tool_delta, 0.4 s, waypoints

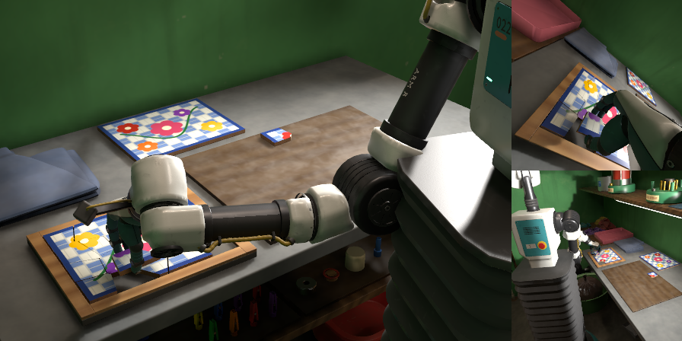R -209 692 945, -4 100 6, -51 -7 86, 39, tips 16 18 124, 24 72 125, 6 74 126, -10 43 56, -22 42 51. Base. Camera 1599, 0 49 87, 100 1 0

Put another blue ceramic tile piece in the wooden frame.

R511481505499499509485t499510498i499495499m500496499r500500500l501500501 B500500500
